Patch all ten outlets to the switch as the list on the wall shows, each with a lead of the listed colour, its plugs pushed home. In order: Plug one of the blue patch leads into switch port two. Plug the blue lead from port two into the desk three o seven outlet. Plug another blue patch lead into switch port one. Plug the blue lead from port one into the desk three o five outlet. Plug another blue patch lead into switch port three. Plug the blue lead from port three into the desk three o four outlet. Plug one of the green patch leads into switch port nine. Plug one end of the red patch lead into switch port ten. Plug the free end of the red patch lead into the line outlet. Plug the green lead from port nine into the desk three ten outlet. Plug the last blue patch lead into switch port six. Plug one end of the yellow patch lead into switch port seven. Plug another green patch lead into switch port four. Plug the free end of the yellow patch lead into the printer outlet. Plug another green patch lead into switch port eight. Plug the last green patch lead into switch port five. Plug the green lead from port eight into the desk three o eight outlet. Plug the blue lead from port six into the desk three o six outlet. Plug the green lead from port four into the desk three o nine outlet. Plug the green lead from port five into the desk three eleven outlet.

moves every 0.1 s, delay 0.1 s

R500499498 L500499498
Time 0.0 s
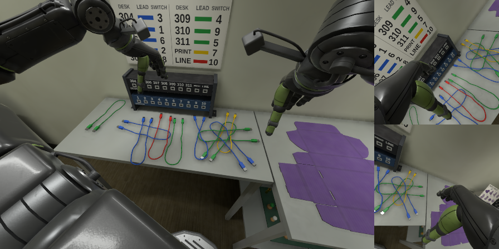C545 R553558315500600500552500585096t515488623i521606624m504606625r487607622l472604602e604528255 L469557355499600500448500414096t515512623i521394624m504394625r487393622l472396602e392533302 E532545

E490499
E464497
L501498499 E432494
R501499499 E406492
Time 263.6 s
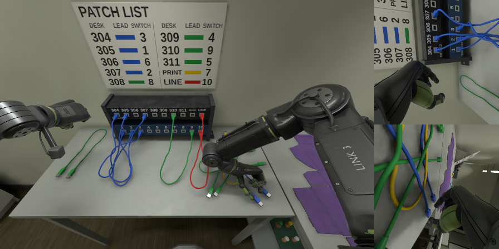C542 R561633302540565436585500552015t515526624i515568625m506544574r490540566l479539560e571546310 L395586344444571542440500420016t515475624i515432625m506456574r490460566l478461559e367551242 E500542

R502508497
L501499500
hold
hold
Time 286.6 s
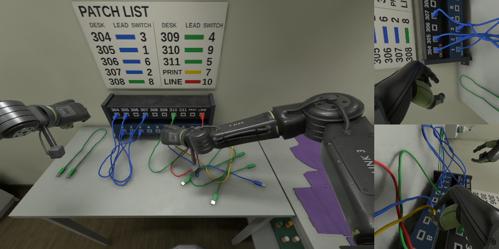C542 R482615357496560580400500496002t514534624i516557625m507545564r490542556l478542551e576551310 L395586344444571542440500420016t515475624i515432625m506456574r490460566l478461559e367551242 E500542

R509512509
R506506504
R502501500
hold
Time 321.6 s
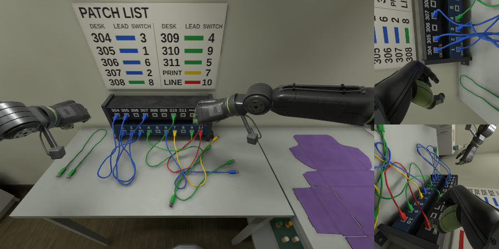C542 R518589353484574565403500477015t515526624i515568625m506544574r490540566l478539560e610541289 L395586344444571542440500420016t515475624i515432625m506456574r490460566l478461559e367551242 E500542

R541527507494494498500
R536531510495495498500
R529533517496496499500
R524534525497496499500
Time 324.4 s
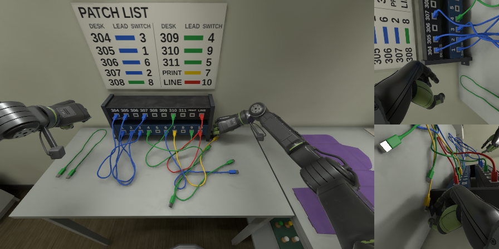C542 R540631380480583553407500464020t515522624i515572625m506544574r490540566l478539560e591590295 L395586344444571542440500420016t515475624i515432625m506456574r490460566l478461559e367551241 E500542

R498508500
R499509500
R500508499
R500505499
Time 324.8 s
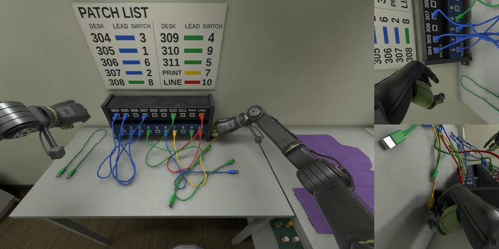C542 R539635380480583552407500464021t515522624i515572625m506544574r490540566l478539560e590591295 L395586344444571542440500420016t515475624i515432625m506456574r490460566l478461559e367551241 E500542

R501503499
R502504498
R504504497
R505504495500503500500
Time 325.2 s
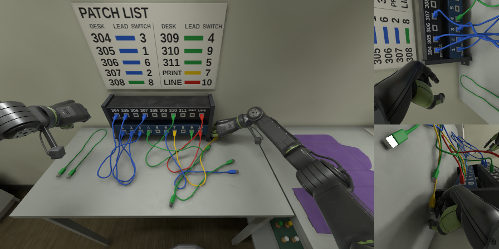C542 R539635380480582553407500464021t515522624i514572625m506544574r490540566l478539560e590592295 L395586344444571542440500420016t515475624i515432625m506456574r490460566l478461559e367551242 E500542

R506504492500508500500
R507504489501512499500i501500500
R507504488501515499500i502499500
R507505487501517499500
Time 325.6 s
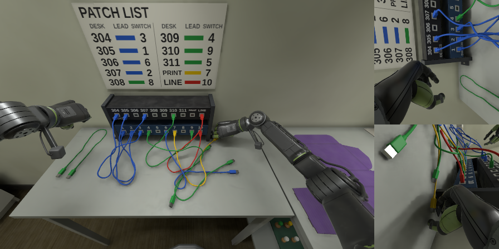C542 R542635376490581558401500484023t515521624i514575625m506544574r490540566l478539560e598595288 L395586344444571542440500420016t515475624i515432625m506456574r490460566l478461559e367551242 E500542

R506505487501518499500i502496500
R506505487501518499500i503495500
R506502487502517500500t501503500i501495500e517498484
R506502487502517500500t502514497i502486497m500500498r500500498l501500498e514500485
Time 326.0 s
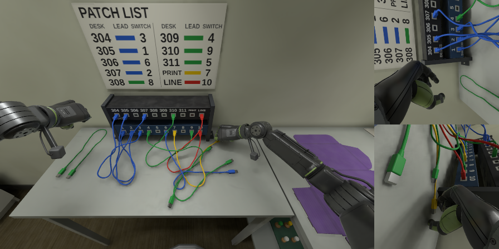C542 R545636371506579561401500511020t515523624i515573625m506544574r490540566l478539560e606595280 L395586344444571542440500420016t515475624i515432625m506456574r490460566l478461559e367551242 E500542

R505502487502517499500t502524494i503477494m500500497r500500497l501500497
R505502487502518499500t502519495i503480495m500500497
R505501488502518499500t501508499i501492499m500500497r500500497l501500497
R504500489502518499500t499488503i498510503m500500497r500500497
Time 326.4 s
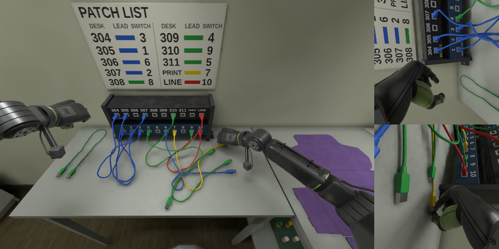C542 R547636367521578560406500533000t517542619i518553621m507544571r490540563l479539557e608599275 L395586344444571542440500420016t515475624i515432625m506456574r490460566l478461559e367551242 E500542

R503500489502518499500t498480505i497518504m500500497l500500498
R502500489502518499500i498517504m500500502r500500502l500500504
R502500490501518499500t500487502i499515502m500501504
R502501491501518499500t501492501i500511501r500499503
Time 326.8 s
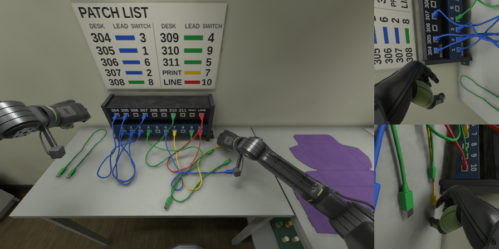C542 R548636363537576554418500557019t514523624i515571625m507544571r490540563l479539558e603606272 L395586344444571542440500420016t515475624i515432625m506456574r490460566l478461559e367551242 E500542

R501501492502518499500t501497500i500507500m500500502r500500502
R500501493502518498500m500499502r500500502
R500500494501518498500i500500501
R500500495500513499500t502513498i501488499m499500500r500501500l500500499
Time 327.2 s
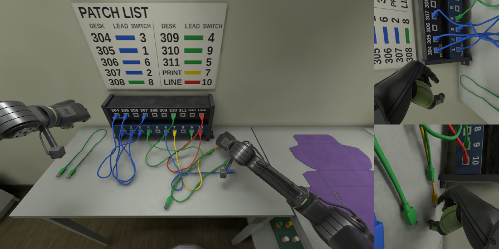C542 R549636360553573543438500578026t514520624i514579626m507543574r490540566l479539560e595613271 L395586344444571542440500420016t515475624i515432625m506456574r490460566l478461559e367551242 E500542

Rt503528492i503472493m500500497r500500498l500500497
Rt505540484i506459484r500500497
R501500499500501500500t503524490i505473489m500500497r500500497l501500497
R501499499t498477507i497519506m500500502r500500502l500500502
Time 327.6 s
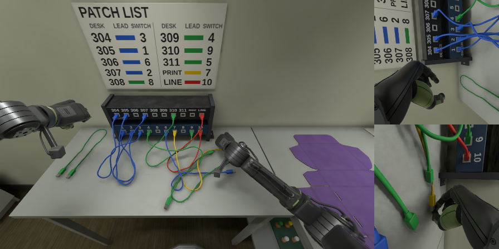C542 R549636359555573541440500580000t517546617i519553620m507544571r490540563l479539557e593614272 L395586344444571542440500420016t515475624i515432625m506456574r490460566l478461559e367551242 E500542

Rt498475507i497520506m500500503r500500502l500500502
hold
Ri497514502r500500501l500500501
Ri497509501r500500501
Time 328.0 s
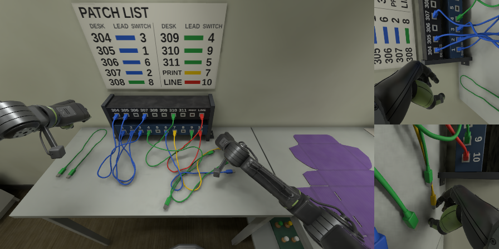C542 R549636359555573541440500580021t515522624i515572625m507544574r490540565l478539559e593614272 L395586344444571542440500420016t515475624i515432625m506456574r490460566l478461559e367551242 E500542

hold
hold
hold
Rt502500501i501497500
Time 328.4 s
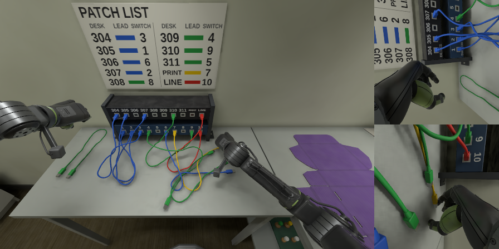C542 R549636359555573541440500580024t514521624i513577626m507544574r490540566l478539559e593614272 L395586344444571542440500420016t515475624i515432625m506456574r490460566l478461559e367551242 E500542

Ri502496500
Ri501495500
Ri501495499
Rt502500500
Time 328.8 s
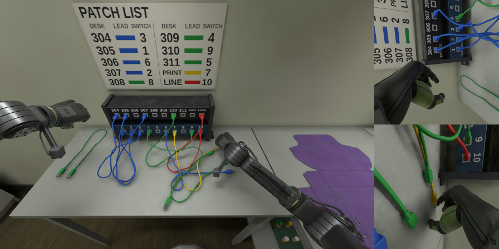C542 R549636359555573541440500580022t514521625i515572626m507544574r490540566l478539559e593614272 L395586344444571542440500420016t515475624i515432625m506456574r490460566l478461559e367551242 E500542

Ri501497499
hold
Rt502503500i500497500
R500499500t502511498i501491498
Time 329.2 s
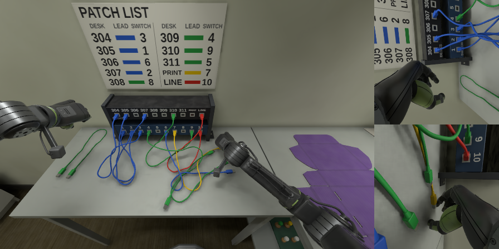C542 R549636359555573541440500580021t514521625i515571625m507544574r490540566l478539559e593614272 L395586344444571542440500420016t515475624i515432625m506456574r490460566l478461559e367551242 E500542

R499497501t503527492i503476493m500500497r500500498l501500498
R495496501500503501500t505540483i506464484r500500497
R491497501500506501500m500500497l501500497
R489499500500507501500t498484505i497516505m500500502r500500502l500500502
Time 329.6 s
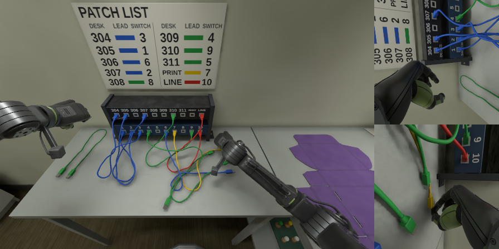C542 R546635360556574538444500583000t516543619i517552620m507544571r490540563l479539557e589615274 L395586344444571542440500420016t515475624i515432625m506456574r490460566l478461559e367551242 E500542

R493499499r500500502l500500502
Ri498515505
Rt500491502m499500501r500500501
hold
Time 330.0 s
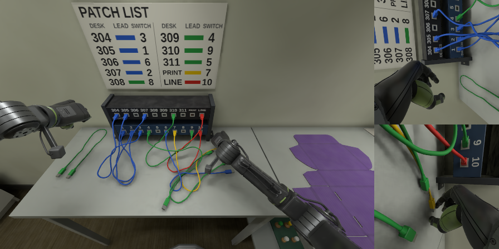C542 R545635359557574536447500585014t515526624i515567625m506544574r490540566l479539559e587616275 L395586344444571542440500420016t515475624i515432625m506456574r490460566l478461559e367551242 E500542

Rt500499500
R502499500
R503499500500499500500
R501499501
R495499500500503501500
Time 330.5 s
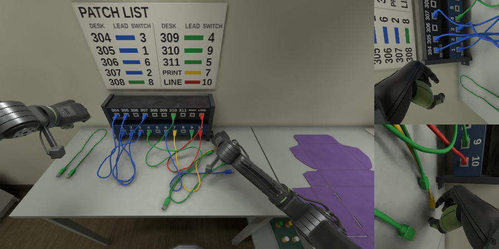C542 R545635360557574536446500584014t515526624i515568626m506544574r490540566l479539559e587615275 L395586344444571542440500420016t515475624i515432625m506456574r490460566l478461559e367551242 E500542

R489499500499507501500
R487500500499508501500
R490500500500507501500
hold
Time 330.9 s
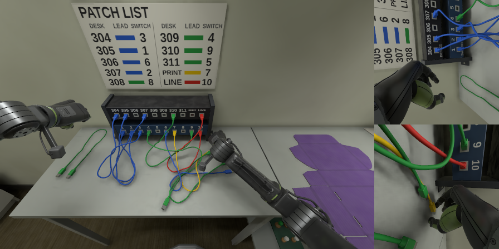C542 R540636360559575530454500589014t515526624i515568626m506544574r490540566l479539559e579617278 L395586344444571542440500420016t515475624i515432625m506456574r490460566l478461559e367551242 E500542

R500499499
hold
hold
hold
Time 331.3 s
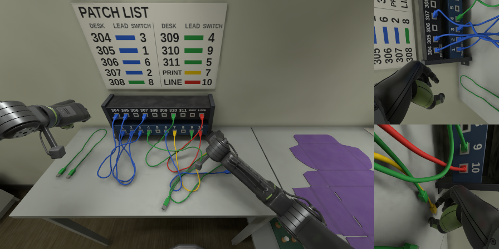C542 R540636360559575529456500590014t515526624i515568626m506544574r490540566l479539559e579617278 L395586344444571542440500420016t515475624i515432625m506456574r490460566l478461559e367551242 E500542

hold
R497499499
R495499499
R496499500
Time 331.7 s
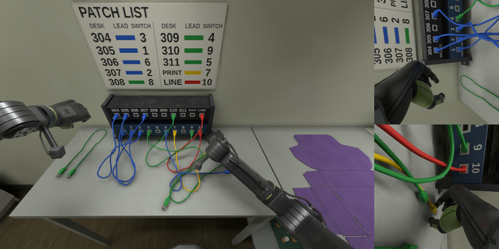C542 R539636360559575529456500590014t515526624i515568626m506544574r490540566l479539559e578617278 L395586344444571542440500420016t515475624i515432625m506456574r490460566l478461559e367551242 E500542

R499499500
hold
hold
Rt500505500i500495500
hold
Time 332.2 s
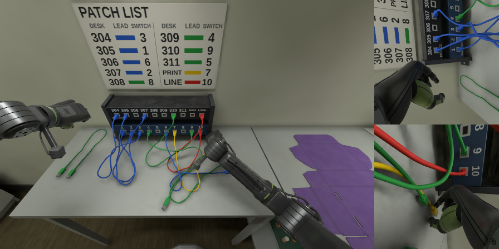C542 R538636360559575529456500590014t515527624i515567626m506544574r490540566l479539559e577617278 L395586344444571542440500420016t515475624i515432625m506456574r490460566l478461559e367551242 E500542

Ri500495500
Rt500504500i500494500
Rt500503500i500494500
Rt500504500i500494500
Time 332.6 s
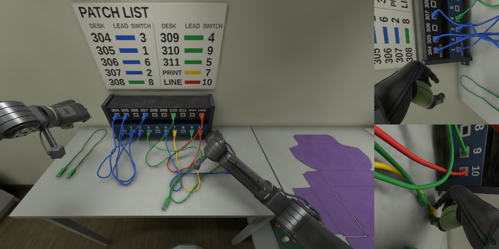C542 R538636360559575529456500590005t515532624i516560626m506544574r490540566l479539559e578617278 L395586344444571542440500420016t515475624i515432625m506456574r490460566l478461559e367551242 E500542

Rt500504500i501495500
Rt500504499i501494498
Rt501510496i502488495m501500498r500501498l500500498
Rt502517494i503482492m501500497r500500497
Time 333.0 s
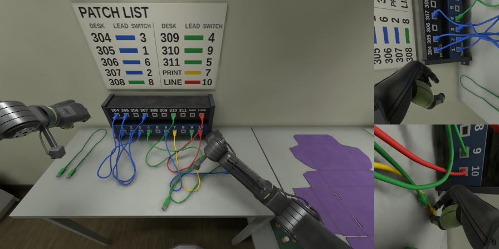C542 R538636360559575529456500590002t515533624i516557625m506544573r490540565l479539559e578617278 L395586344444571542440500420016t515475624i515432625m506456574r490460566l478461559e367551242 E500542

Rt502519493l501500497
Ri503483493m500500497r500500497
Rm500500497r500500497l501501498
Rm500500497r500500497l500500498
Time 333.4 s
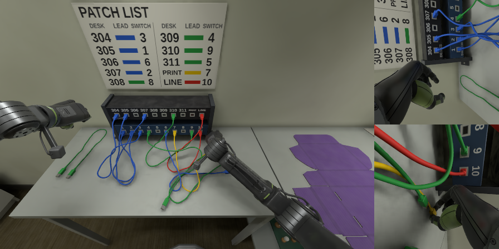C542 R538636360559575529456500590002t515533624i516557625m507544569r490540561l479540556e578617278 L395586344444571542440500420016t515475624i515432625m506456574r490460566l478461559e367551242 E500542

Rm500500497r500500497l500500498
R501488494500499500500
R501469486500498500500m500500497r500501497l500501498
R501456482500497501500
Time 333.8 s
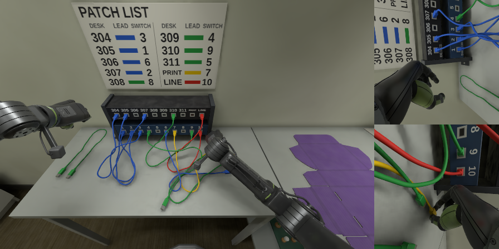C542 R538627356558575531454499589002t515534624i516557625m507544566r491540558l479540553e579617279 L395586344444571542440500420016t515475624i515432625m506456574r490460566l478461559e367551242 E500542

R499452482500495501500m500500497l500501498
R496451486499493500500r499501498l500501498
R493451492499491500500
R489452496500488500500m500501498r499501499l500501499
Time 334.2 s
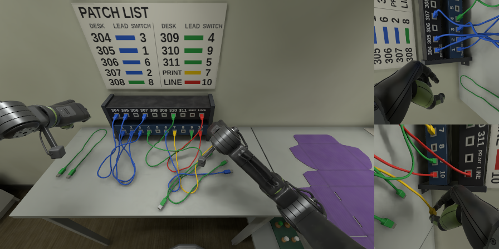C542 R536608352554576536445500583002t515534624i516557625m507544564r490541556l478541551e579611285 L395586344444571542440500420016t515475624i515432625m506456574r490460566l478461559e367551242 E500542

R486453497500486500500e495478524
R484455497499484500500r500502499e494477523
R482459497499483500500
R482469497500483501500
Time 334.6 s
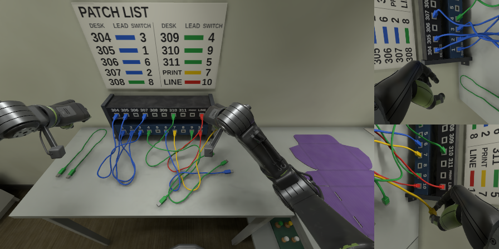C542 R527588351543576549425500566002t515534624i516557625m507545562r490543556l478542551e576602295 L395586344444571542440500420016t515475624i515432625m506456574r490460566l478461559e367551242 E500542

R483483497500483501500
R484492497500483501500
R483497497500482501500
R483499497499482501500
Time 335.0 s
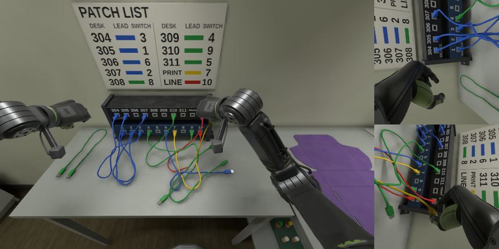C542 R519585350530576558411500546002t515534624i516557625m507545562r490543555l478542551e575600296 L395586344444571542440500420016t515475624i515432625m506456574r490460566l478461559e367551242 E500542

R483499498499483500500
R483498498500483500500
R483499497500483501500
R484500498500483501500
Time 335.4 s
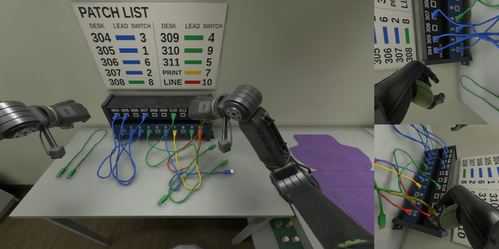C542 R510584350514577563402500521002t515534624i516557625m507545562r490543555l478542551e574600297 L395586344444571542440500420016t515475624i515432625m506456574r490460566l478461559e367551242 E500542

R484501501499482501500
R488505506499486500500
R495511514500492500500
R499515519500496501500
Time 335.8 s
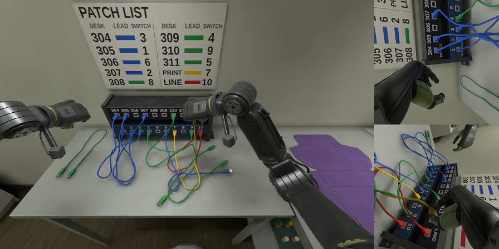C542 R504587353501577563400500501002t515534624i516557625m507545562r490543555l478542551e574600297 L395586344444571542440500420016t515475624i515432625m506456574r490460566l478461559e367551242 E500542

R501516520500497501500t503518494
R501512515500498500500
R501504507
hold
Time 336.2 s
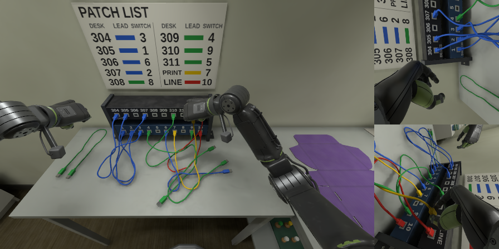C542 R504593360499578563400500498002t515533624i516557625m507545562r490543555l478542551e573600296 L395586344444571542440500420016t515475624i515432625m506456574r490460566l478461559e367551241 E500542

hold
hold
hold
hold
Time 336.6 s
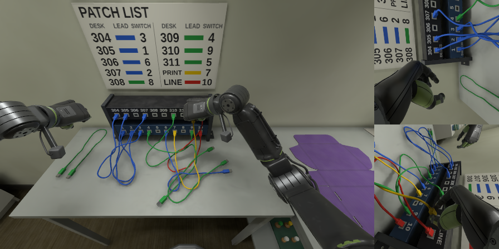C542 R504593360499578563400500498002t515533624i516557625m507545562r490543555l478542551e573600296 L395586344444571542440500420016t515475624i515432625m506456574r490460566l478461559e367551242 E500542

hold
hold
hold
hold
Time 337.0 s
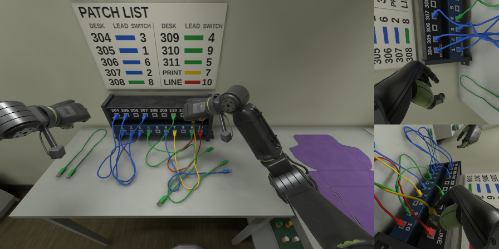C542 R504593360499578563400500498002t515533624i516557625m507545562r490543555l478542551e574600296 L395586344444571542440500420016t515475624i515432625m506456574r490460566l478461559e367551242 E500542

R500500503497500500500i503484494
R498500507494500500500
R498499507495500500500t503517494i502485494
R500499505i502485494
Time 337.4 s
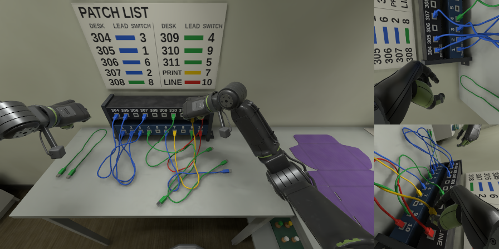C542 R503593363499581558400500498002t515534624i516557625m507545562r490543555l478542551e571598298 L395586344444571542440500420016t515475624i515432625m506456574r490460566l478461559e367551241 E500542

R501498504t503516495
R502498504
hold
R501499501
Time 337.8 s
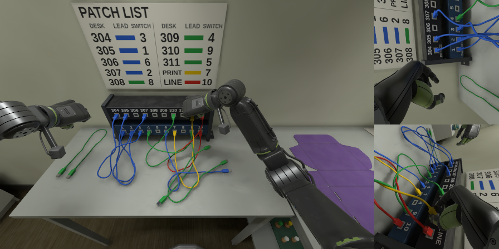C542 R503593364499581558400500498002t516534624i516557625m507545562r490543555l478542551e571597299 L395586344444571542440500420016t515475624i515432625m506456574r490460566l478461559e367551242 E500542

hold
hold
hold
hold
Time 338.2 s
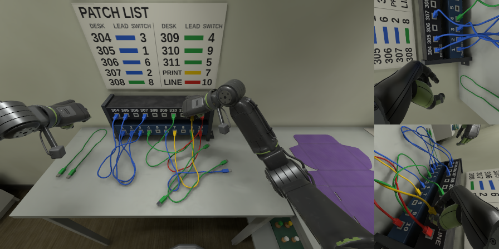C542 R503593364499581558400500498002t517534624i516557625m507545562r490543555l478542551e571597299 L395586344444571542440500420016t515475624i515432625m506456574r490460566l478461559e367551242 E500542

Rt500515495i502486495
hold
hold
R503499503t501517494i503484494
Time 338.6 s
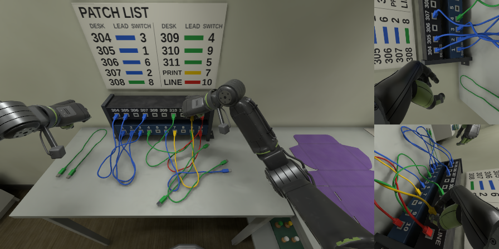C542 R503593364499581558400500498002t517534624i516557625m507545562r490543555l478542551e571597299 L395586344444571542440500420016t515475624i515432625m506456574r490460566l478461559e367551242 E500542

R504499505i503483493
R504499506t500518493
R503499505501500500500
hold
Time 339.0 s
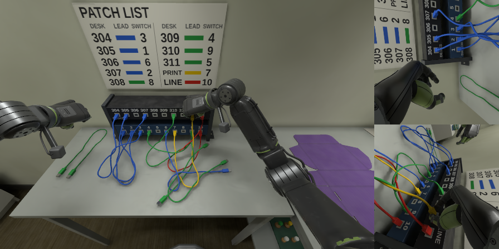C542 R504593366498581558400500497002t517535624i516558625m507545562r490543555l478542551e571597300 L395586344444571542440500420016t515475624i515432625m506456574r490460566l478461559e367551242 E500542

hold
hold
hold
hold
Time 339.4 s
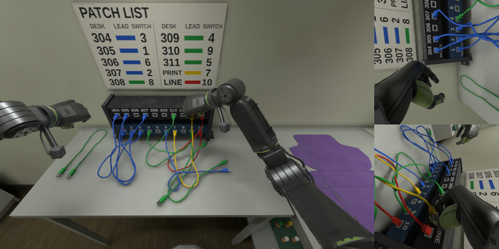C542 R504593366498581558400500497001t517535623i516558625m507545562r490543555l478542551e571597300 L395586344444571542440500420016t515475624i515432625m506456574r490460566l478461559e367551242 E500542

hold
hold
Rt499516494i503482493
Rt499511497i502488496
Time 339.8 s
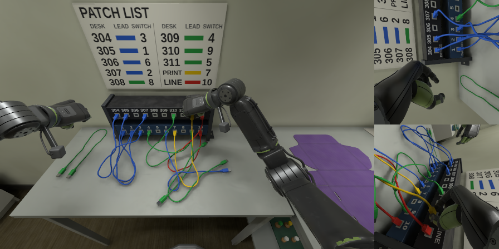C542 R504593366498581558400500497002t517535623i516558625m507545562r490543555l478542551e571597300 L395586344444571542440500420016t515475624i515432625m506456574r490460566l478461559e367551242 E500542

R502499500t500503499i501497499
R501499498t500499500i500502500
R501499498t500497500i499503500
R501499497502500500500t500498500i499502500
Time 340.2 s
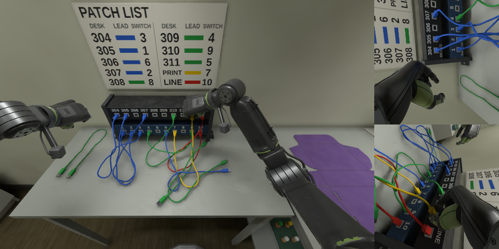C542 R504593365499581558400500498005t517533624i516560626m507545562r490543555l478542551e571597299 L395586344444571542440500420016t515475624i515432625m506456574r490460566l478461559e367551242 E500542

R502500492508500500500
R502502487514500500500i500502500m500500502r500499501l500499501
R502504485516500500500t499500500r500499502l500500503
R501503486514500500500m500497504r500497503e507520482
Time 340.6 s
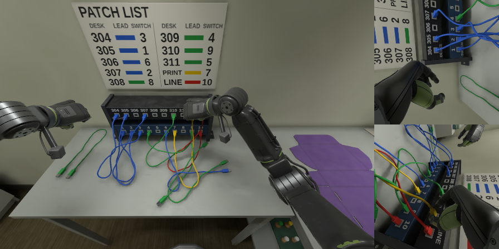C542 R504594361498568574400500498007t516532624i515562626m507545564r490542557l478541553e575603294 L395586344444571542440500420016t515475624i515432625m506456574r490460566l478461559e367551242 E500542

R501501492508500500500m500498505r500499505l500499503
Rm500500504r500499504l501497504
Rt499499501m500500503
Rm499502504r500500502l501499504
